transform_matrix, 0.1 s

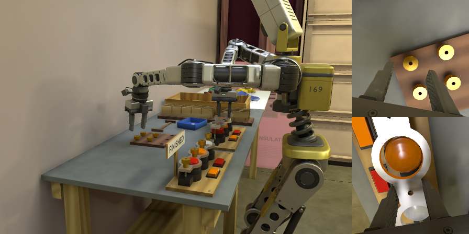R 295 -109 92, 0 0 -100, 100 -1 0, 35. L 625 135 73, 15 -9 -99, -51 -86 0, 49. Base. Camera 65 1339 417, 30 -93 -22, -95 -31 0
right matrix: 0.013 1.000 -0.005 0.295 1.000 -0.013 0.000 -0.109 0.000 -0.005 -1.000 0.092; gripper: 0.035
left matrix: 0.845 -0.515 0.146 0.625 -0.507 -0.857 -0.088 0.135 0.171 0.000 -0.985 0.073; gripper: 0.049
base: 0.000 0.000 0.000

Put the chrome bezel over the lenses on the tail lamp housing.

right matrix: 0.013 1.000 -0.005 0.296 1.000 -0.013 0.002 -0.108 0.002 -0.005 -1.000 0.088; gripper: 0.026
